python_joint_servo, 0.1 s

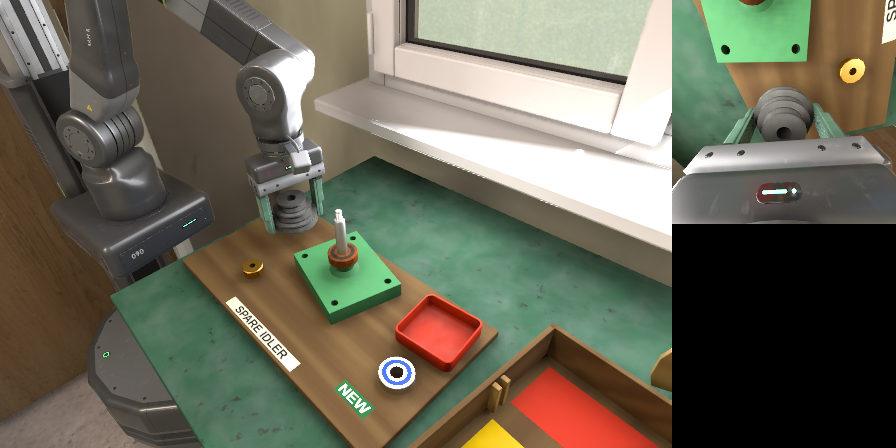R joints -20 33 93 0 55 -141, 512 91 56, 0 0 -100, -34 -94 0, 77. Torso joints 320. Camera 983 -280 482, -57 56 -60, 75 66 -9
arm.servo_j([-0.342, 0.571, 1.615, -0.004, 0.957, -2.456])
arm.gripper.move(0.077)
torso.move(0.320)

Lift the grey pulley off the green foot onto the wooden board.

arm.servo_j([-0.340, 0.585, 1.624, -0.005, 0.932, -2.457])
arm.gripper.move(0.067)
